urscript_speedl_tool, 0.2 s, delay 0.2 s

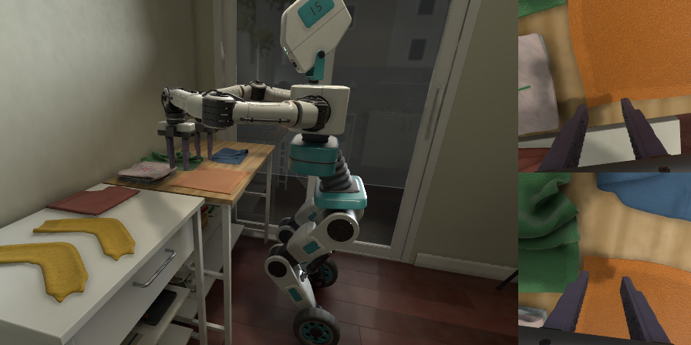R -242 339 1134, 0 100 1, 97 0 -24, 45. L -297 320 934, 0 100 0, 97 0 -24, 47. Base. Camera 1163, 1 34 94, 100 -3 0

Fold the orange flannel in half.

speedl(in_tool([0.001, -0.013, 0.071, 0.00, -0.04, 0.00]), a=5) # right
rq_move(171) # right
speedl(in_tool([0.005, -0.014, 0.095, 0.00, 0.00, 0.00]), a=5) # left
rq_move(168) # left
set_base([0.000, 0.000, 0.00])
